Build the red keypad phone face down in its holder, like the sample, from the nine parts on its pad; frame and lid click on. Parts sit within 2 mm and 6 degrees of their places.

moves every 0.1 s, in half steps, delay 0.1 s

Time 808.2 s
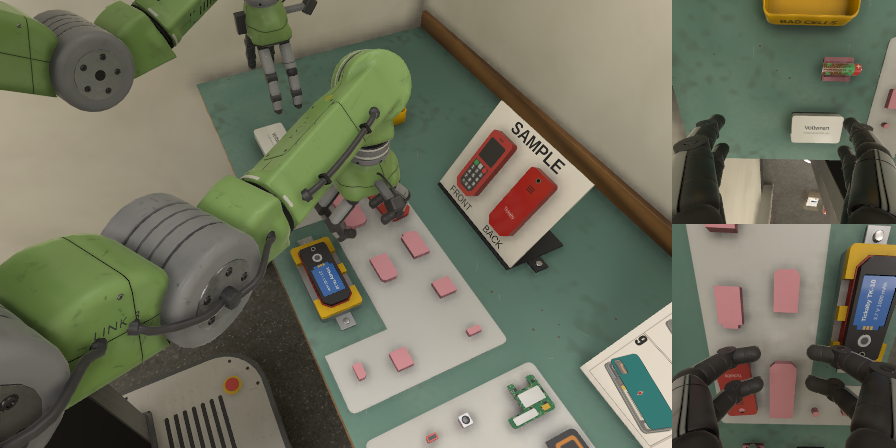C553 R507644370499600499412499452045t518470631i518530631m482530631r482470631e469574307 L465625433500600500541500409126t518574647i518426647m482426647r482574647e417578374

R536508565504496498500
R527506548
R516504528
R506502511501498499500
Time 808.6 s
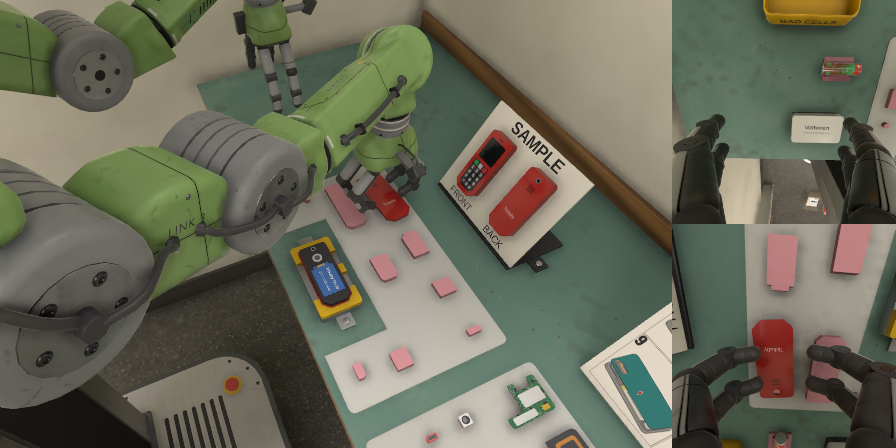C553 R514646383500600499413499450045t518470631i518530631m482530631r482470631e475568319 L466625433500600500541500409126t518574647i518426647m482426647r482574647e417578374

R501500501
hold
hold
hold
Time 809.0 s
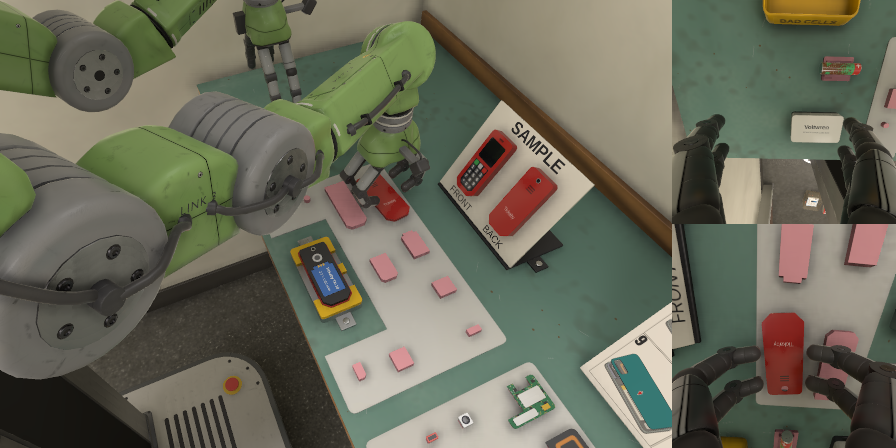C553 R514646384500600500414500449045t518470631i518530631m482530631r482470631e476567319 L465625433500600500541500409126t518574647i518426647m482426647r482574647e417578374

hold
R499504499
R497510497
R497514497503500500500
R500516497
